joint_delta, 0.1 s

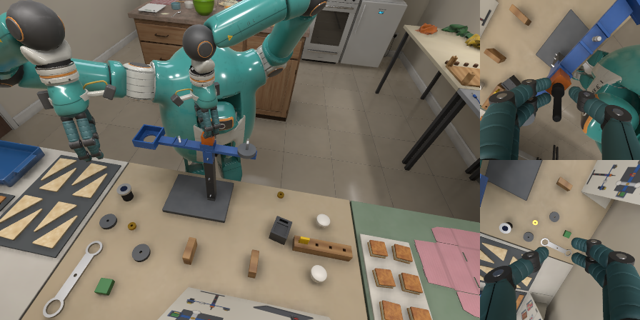R joints 111 102 -63 115 116 -105 44, 335 -351 429, 21 0 -98, 98 0 21, 30, tips 0 -24 145, 12 23 146, -12 23 147. L joints 149 32 -97 100 143 -72 92, 268 -83 365, 0 0 -100, -99 -14 0, 23, tips 0 21 146, 12 -20 146, -12 -20 147. Torso joints 486. Base. Camera 796 -199 805, -63 27 -73, 35 93 4

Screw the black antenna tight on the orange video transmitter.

R500500500500500500500501t500500500i500500500m500499500 L501500498501501502784499t500500500i500500500m500500500 B500500500
